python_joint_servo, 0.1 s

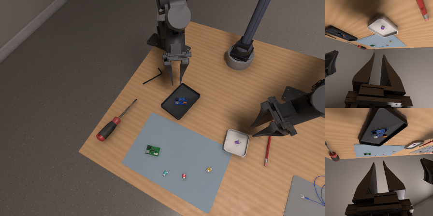R joints 43 -37 145 21 99 6, 272 -129 105, 65 41 -64, -54 84 -1, 22. L joints 23 -32 145 17 71 -16, 306 150 101, 54 -58 -61, 73 68 1, 22. Camera 569 61 625, -33 -30 -89, -54 84 -9
right.servo_j([0.757, -0.638, 2.536, 0.373, 1.724, 0.112])
right.gripper.move(0.022)
left.servo_j([0.396, -0.560, 2.536, 0.293, 1.241, -0.276])
left.gripper.move(0.022)

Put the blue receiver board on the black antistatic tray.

finish()
